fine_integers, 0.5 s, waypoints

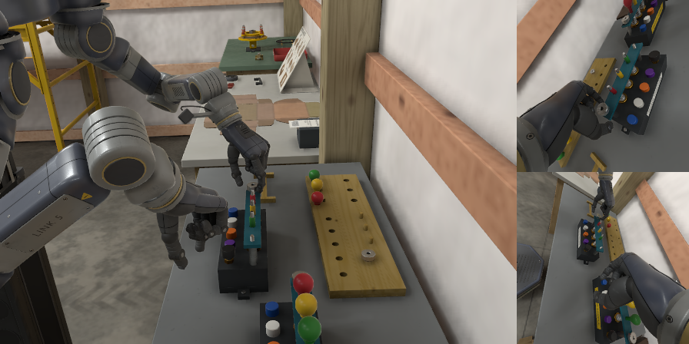R 365 -295 212, 0 0 -100, 46 89 0, 15, tips 15 25 124, 16 68 126, 6 43 74, -10 40 66, -22 39 60. L 434 77 130, 0 0 -100, -79 62 -1, 25, tips 15 -21 124, 14 -78 125, 6 -44 65, -10 -42 58, -22 -41 53. Base. Camera 482 -848 598, -2 90 -43, 100 1 -4
36484,-29467,21177,7506,30473,-36,1545,1513,2542,12428,1553,6826,12550,621,4349,7427,-975,4032,6602,-2157,3935,5954,43382,7678,12973,-13769,28220,-97,2472,1453,-2139,12397,1413,-7797,12509,643,-4424,6510,-1017,-4151,5814,-2215,-4105,5272,0,0,0

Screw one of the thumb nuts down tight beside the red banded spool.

36460,-29497,21170,7504,30471,-42,1525,1529,2517,12437,1543,6759,12543,610,4344,7363,-976,4033,6579,-2139,3945,5953,40456,8832,12925,-13771,28244,-67,2660,1472,-1843,12396,1585,-7605,12518,643,-4342,7340,-1009,-4057,6511,-2150,-3919,5901,2,4,1
